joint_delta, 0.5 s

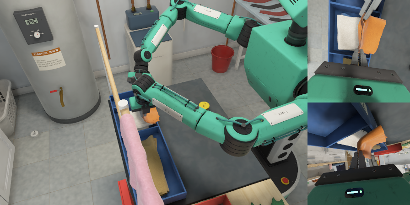R joints 105 48 -116 95 135 -27 135, 699 -155 105, 37 72 -59, -89 46 0, 3. L joints 94 10 -88 66 98 -82 -35, 699 -44 114, 3 -24 -97, -100 0 -3, 4. Torso joints 502. Base. Camera 828 675 923, -17 -68 -71, -96 29 -5

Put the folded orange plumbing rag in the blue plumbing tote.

R497492492492493515512501 L495496498487490507490501 B500500500
